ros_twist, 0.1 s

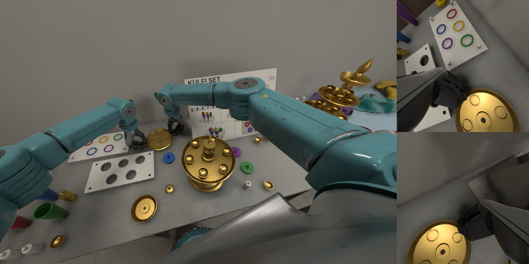R 588 -82 22, -4 56 -83, 5 -82 -56, 0, tips 17 52 119, 24 64 125, 6 63 124. L 580 38 22, 4 -56 -83, 7 -82 56, 0, tips 17 -54 119, 24 -63 125, 6 -64 124. Base. Head -24 50. Camera 141 -32 530, 59 -27 -76, -41 -91 0

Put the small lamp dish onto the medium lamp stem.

right_twist: {linear: {x: 0.001, y: 0.001, z: 0.004}, angular: {x: 0.00, y: 0.00, z: 0.00}}
right_gripper: {position: 0.000}
right_thumb: {thumb_x: 0.000, thumb_y: 0.000, thumb_z: 0.000}
right_index: {index_x: 0.000, index_y: 0.000, index_z: 0.000}
right_middle: {middle_x: 0.000, middle_y: 0.000, middle_z: 0.000}
left_twist: {linear: {x: -0.002, y: 0.001, z: 0.007}, angular: {x: 0.00, y: 0.00, z: 0.00}}
left_gripper: {position: 0.000}
left_thumb: {thumb_x: 0.000, thumb_y: 0.000, thumb_z: 0.000}
left_index: {index_x: 0.000, index_y: 0.000, index_z: 0.000}
left_middle: {middle_x: 0.000, middle_y: 0.000, middle_z: 0.000}
cmd_vel: {linear: {x: 0.000, y: 0.000}, angular: {z: 0.00}}
head: {pan: 0.00, tilt: 0.00}
